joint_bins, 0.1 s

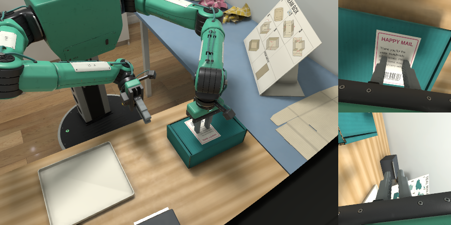R joints 105 16 -116 117 20 -98 29, 633 -36 950, 97 -13 -20, 20 -3 98, 13. L joints 91 20 -86 66 88 -94 39, 730 121 886, 0 0 -100, -12 -99 0, 30. Torso joints 504. Base. Camera 1118 -309 1585, -54 40 -74, 59 81 1

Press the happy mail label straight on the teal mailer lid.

129 128 127 128 129 128 129 30 130 128 129 128 129 126 128 71 127 128 128 128
